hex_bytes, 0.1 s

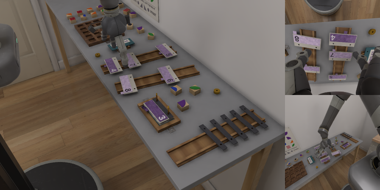R -143 623 997, 2 100 2, -36 -1 93, 135, tips 0 -80 176, 30 124 157, 0 78 178, -30 125 157. Camera 723, -4 66 75, 100 7 0

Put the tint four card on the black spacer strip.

8208AB8AA8027F081C1D0800800800800800800800800800800800800
